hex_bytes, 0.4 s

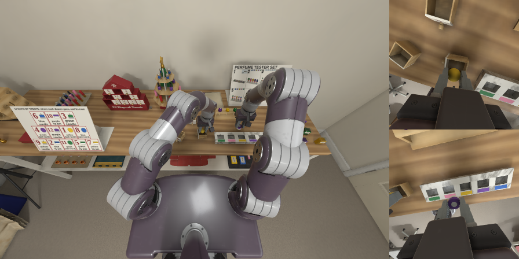R 267 632 438, 0 100 0, 100 0 0, 28. L 51 714 459, -11 99 -2, 99 11 12, 29. Base. Head 0 57. Camera 788, 0 84 54, 100 0 0

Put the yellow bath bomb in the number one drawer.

800800800800800800FFF8228158A78047FA7E2FFD800800800800800
